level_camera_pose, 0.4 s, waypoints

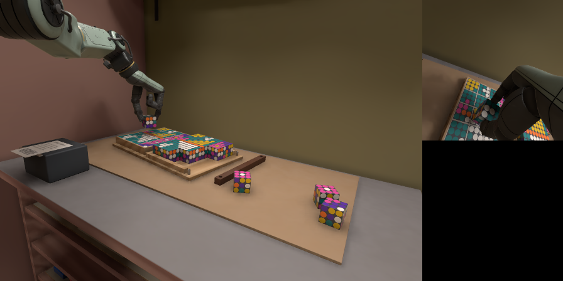R -217 183 900, 0 100 1, 82 -1 57, 21, tips 20 28 149, 20 82 150, 8 54 76, -13 52 67. Base. Camera 296, 1 28 96, 100 -4 0
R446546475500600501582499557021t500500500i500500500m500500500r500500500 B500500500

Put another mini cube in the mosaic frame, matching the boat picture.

R461546452500600500599500512005t501511498i502489498
